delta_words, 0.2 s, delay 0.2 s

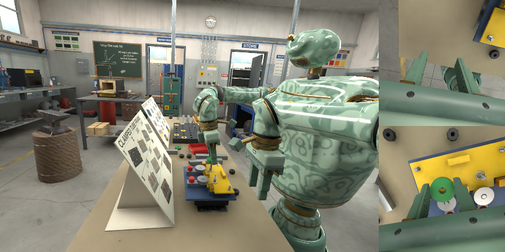R 105 293 601, 20 98 0, 7 -1 -100, 38. L 196 277 401, 0 100 -1, -7 1 100, 46. Base. Camera 1264, 1 27 96, 100 -5 0

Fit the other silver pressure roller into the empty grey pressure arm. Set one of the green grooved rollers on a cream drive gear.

R left 3 down 5 away 2 tipaway 0 close 10 L right 0 B500500500
